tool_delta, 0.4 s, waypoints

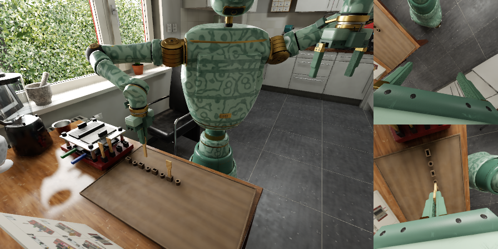R -178 426 626, 0 100 0, 50 0 87, 4. L 444 142 572, 0 100 0, 99 0 11, 110. Base. Camera 595, 0 49 87, 100 0 0

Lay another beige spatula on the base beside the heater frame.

R664513497499501499496 L501500500500500500500
